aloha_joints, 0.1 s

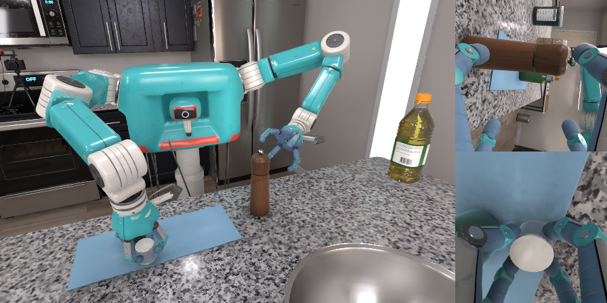R joints 92 28 -101 46 122 -82 56, 564 -173 36, -21 5 -98, 87 -44 -21, 32, tips 0 -22 122, 23 0 123, 0 23 122, -21 0 123. L joints 103 81 -140 133 -78 -37 25, 420 201 135, 60 -77 -24, 66 30 68, 98, tips 0 56 123, 56 0 123, 0 -56 123, -56 0 123. Torso joints 487. Base. Camera 1014 -120 410, -89 26 -37, 29 96 -3
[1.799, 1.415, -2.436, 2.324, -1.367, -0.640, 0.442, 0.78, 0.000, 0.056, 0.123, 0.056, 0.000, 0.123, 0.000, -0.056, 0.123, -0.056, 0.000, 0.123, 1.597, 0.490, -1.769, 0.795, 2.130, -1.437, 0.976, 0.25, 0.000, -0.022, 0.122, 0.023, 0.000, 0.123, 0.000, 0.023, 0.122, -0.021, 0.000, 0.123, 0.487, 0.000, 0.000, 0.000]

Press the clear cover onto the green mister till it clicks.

[1.799, 1.415, -2.436, 2.324, -1.367, -0.640, 0.442, 0.78, 0.000, 0.056, 0.123, 0.056, 0.000, 0.123, 0.000, -0.056, 0.124, -0.056, 0.000, 0.123, 1.620, 0.490, -1.753, 0.768, 2.134, -1.480, 0.964, 0.13, 0.000, 0.003, 0.108, -0.012, 0.000, 0.100, 0.000, -0.010, 0.100, 0.012, 0.000, 0.099, 0.487, 0.000, 0.000, 0.000]
